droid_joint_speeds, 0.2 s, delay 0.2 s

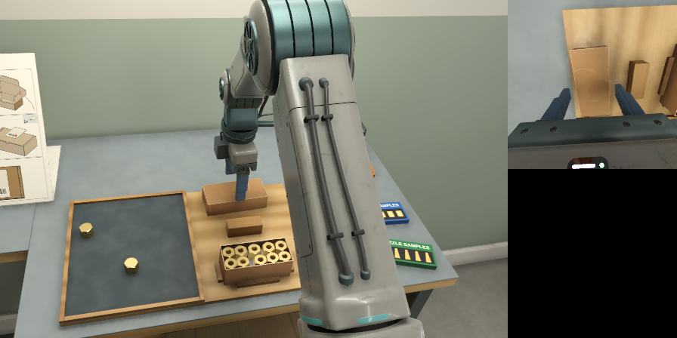R joints -1 48 -5 86 5 46 83, 643 -24 869, 0 0 -100, -100 -3 0, 72. Torso joints 534. Base. Camera -36 171 1509, 72 -25 -65, -25 -96 9

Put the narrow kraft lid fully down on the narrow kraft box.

[0.00, 0.11, 0.00, 0.01, 0.01, -0.12, -0.01, 0.34, 0.000, 0.000, 0.000, 0.00]
